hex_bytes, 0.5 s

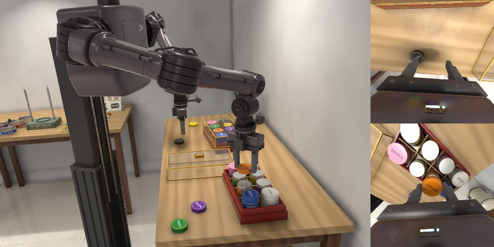R 167 475 876, 0 100 0, 76 0 -64, 53. L -50 518 1387, 0 100 -1, 5 -1 -100, 72. Base. Camera 613, -2 33 94, 100 7 0

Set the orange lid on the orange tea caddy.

8088078058027F98009B87005399867FE81192B597800800800
